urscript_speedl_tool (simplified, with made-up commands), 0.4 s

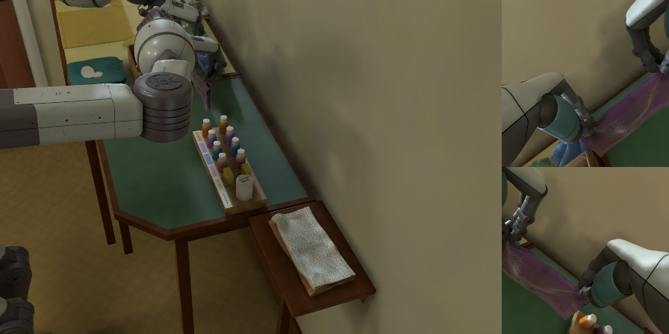R -103 948 1422, 14 99 5, 88 -14 46, 0, tips 21 52 153, 30 71 156, 6 72 153. L -165 948 1600, 14 99 5, -97 15 -20, 0, tips 22 -48 154, 31 -65 156, 6 -64 154. Base. Camera 1134, 2 68 73, 100 -3 0

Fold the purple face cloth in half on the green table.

right: speedl(in_tool([0.008, -0.074, -0.024, -0.16, -0.02, 0.00]), a=5)
right: rq_move(255)
right: set_thumb([0.000, 0.000, 0.000])
right: set_index([0.000, 0.000, 0.000])
right: set_middle([0.000, 0.000, 0.000])
left: speedl(in_tool([0.012, 0.074, -0.024, 0.17, -0.02, 0.01]), a=5)
left: rq_move(255)
left: set_thumb([0.000, 0.000, 0.000])
left: set_index([0.000, 0.000, 0.000])
left: set_middle([0.000, 0.000, 0.000])
set_base([0.000, 0.000, 0.000])
